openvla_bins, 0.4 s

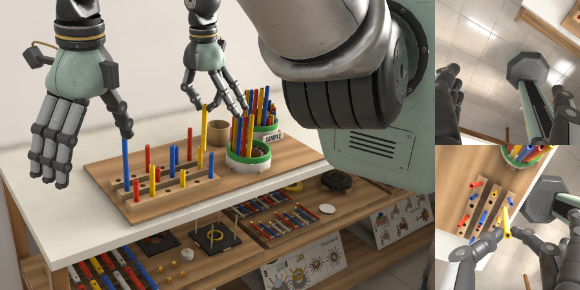R -28 -92 1060, 1 90 44, 92 16 -35, 6, tips 0 -14 144, 23 88 140, 0 11 146, -23 86 142. L -175 5 646, -4 89 46, 51 -38 77, 126, tips 0 76 145, 23 -74 147, 0 -74 147, -23 -74 147. Base. Camera 633, 5 -89 -46

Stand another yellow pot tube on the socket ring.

163 68 159 128 129 130 0 128 128 128 128 124 130 128 128 128 128 128 128 128 128 128 128 128 128 255 128 128 128 128 128 128 128 128 128 128 128 128 128 128 128
